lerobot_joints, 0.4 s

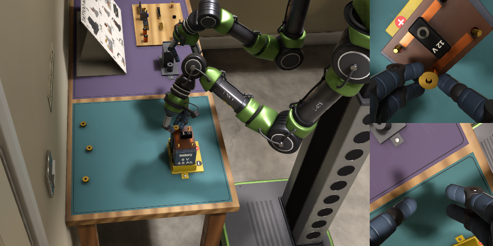R joints 2 -9 135 -16 -89 -161, 422 -262 172, 0 0 -100, -90 44 0, 30, tips 0 -24 146, 12 23 147, -12 23 146. L joints -35 11 105 -38 -101 -118, 486 14 129, -1 0 -100, 77 63 -1, 12, tips 0 14 145, 12 -16 146, -12 -14 146. Torso joints 709. Base. Camera 677 1079 1365, -14 -65 -75, -99 14 6
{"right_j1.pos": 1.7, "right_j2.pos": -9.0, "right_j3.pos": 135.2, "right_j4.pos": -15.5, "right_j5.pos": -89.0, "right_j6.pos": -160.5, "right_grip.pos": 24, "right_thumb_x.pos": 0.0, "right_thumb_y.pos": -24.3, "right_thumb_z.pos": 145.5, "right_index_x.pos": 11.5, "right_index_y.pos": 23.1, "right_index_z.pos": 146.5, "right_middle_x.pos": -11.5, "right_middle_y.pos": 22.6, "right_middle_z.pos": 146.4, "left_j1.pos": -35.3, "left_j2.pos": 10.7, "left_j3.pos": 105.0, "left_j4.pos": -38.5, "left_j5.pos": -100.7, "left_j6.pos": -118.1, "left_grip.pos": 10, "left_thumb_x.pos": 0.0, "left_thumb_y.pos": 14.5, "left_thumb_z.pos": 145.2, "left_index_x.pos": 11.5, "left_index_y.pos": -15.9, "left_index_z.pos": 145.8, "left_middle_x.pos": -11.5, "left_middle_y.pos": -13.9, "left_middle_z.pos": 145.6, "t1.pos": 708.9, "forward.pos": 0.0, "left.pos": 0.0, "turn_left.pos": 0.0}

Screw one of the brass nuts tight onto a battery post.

{"right_j1.pos": 1.7, "right_j2.pos": -9.0, "right_j3.pos": 135.2, "right_j4.pos": -15.5, "right_j5.pos": -89.0, "right_j6.pos": -160.5, "right_grip.pos": 24, "right_thumb_x.pos": 0.0, "right_thumb_y.pos": -24.5, "right_thumb_z.pos": 145.6, "right_index_x.pos": 11.5, "right_index_y.pos": 23.3, "right_index_z.pos": 147.0, "right_middle_x.pos": -11.5, "right_middle_y.pos": 23.0, "right_middle_z.pos": 146.7, "left_j1.pos": -30.8, "left_j2.pos": 4.5, "left_j3.pos": 112.6, "left_j4.pos": -15.5, "left_j5.pos": -79.7, "left_j6.pos": -158.4, "left_grip.pos": 0, "left_thumb_x.pos": 0.0, "left_thumb_y.pos": 7.7, "left_thumb_z.pos": 142.3, "left_index_x.pos": 11.5, "left_index_y.pos": -9.6, "left_index_z.pos": 143.7, "left_middle_x.pos": -11.5, "left_middle_y.pos": -11.1, "left_middle_z.pos": 144.1, "t1.pos": 708.8, "forward.pos": 0.0, "left.pos": 0.0, "turn_left.pos": 0.0}
